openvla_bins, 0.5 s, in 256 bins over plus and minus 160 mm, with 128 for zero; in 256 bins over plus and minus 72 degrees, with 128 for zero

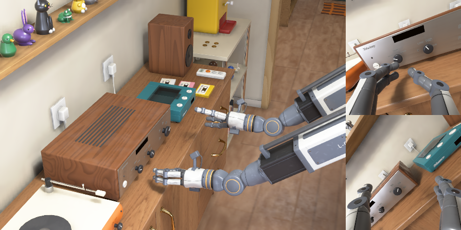R 110 4 1724, -93 -15 35, 30 28 91, 126, tips 0 -76 146, 12 74 146, -12 74 147. L -41 182 1542, -92 -7 38, 38 -11 92, 17, tips 0 18 145, 12 -17 146, -12 -17 146. Camera 1718, 0 -86 -50

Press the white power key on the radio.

128 128 128 128 128 128 255 128 128 128 128 128 128 128 128 128 81 154 93 143 132 116 9 128 122 127 128 134 127 128 133 127
